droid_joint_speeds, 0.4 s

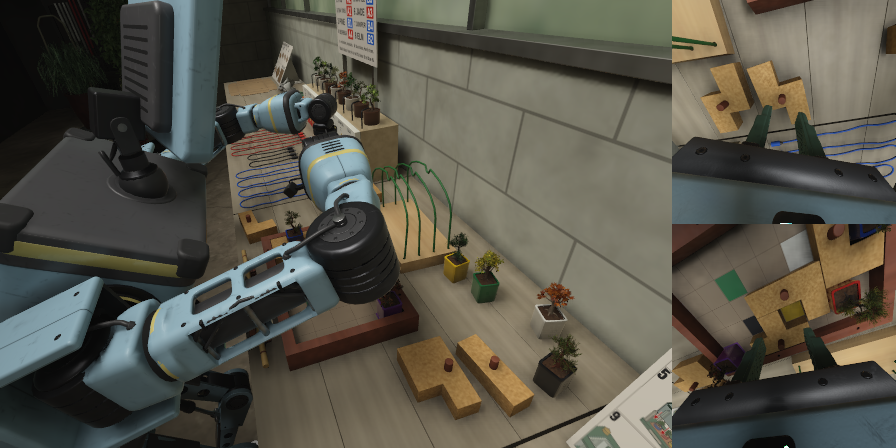R joints 136 8 -91 94 -79 90 -83, 462 36 133, 8 -1 -100, 19 98 1, 54. L joints 133 58 -93 92 97 -96 99, 540 373 120, 1 -2 -100, -91 42 -1, 34. Torso joints 355. Base. Camera 293 -581 601, 21 80 -56, 95 -31 -8

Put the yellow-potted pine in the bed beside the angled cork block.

[0.12, 0.22, -0.07, -0.18, -0.34, -0.10, -0.78, 0.42, 0.00, 0.00, 0.00, 0.00, 0.00, 0.00, 0.00, 0.69, 0.000, 0.000, 0.000, 0.000]
